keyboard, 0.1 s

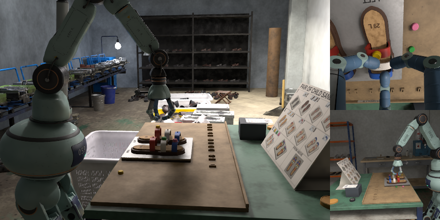R -27 328 1339, 0 100 -3, 67 2 74, 20, tips 0 -18 131, 15 9 131, -16 9 131. Base. Camera 1299, 0 21 98, 100 1 0

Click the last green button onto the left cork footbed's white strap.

> d7 w17 k2 e6 z3
